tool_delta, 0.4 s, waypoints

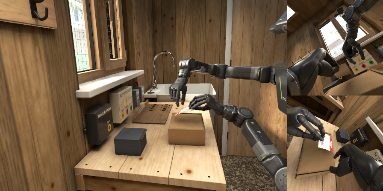R 180 270 1006, 0 100 0, -67 0 -74, 17, tips 15 25 124, 16 69 125, 6 43 74, -10 40 66, -22 39 60. L 219 259 908, -89 31 34, 30 95 -6, 0, tips 14 -39 124, 21 -49 125, 4 -52 126, -13 -47 122, -28 -49 110. Base. Camera 1209, -1 21 98, 100 5 0

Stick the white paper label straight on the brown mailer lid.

R511515500500500490501t500500500i500499500m500500500r500500500l500500500 L501510500501503490500t502488496i499506498m500503499r500500500l500500500 B500500500
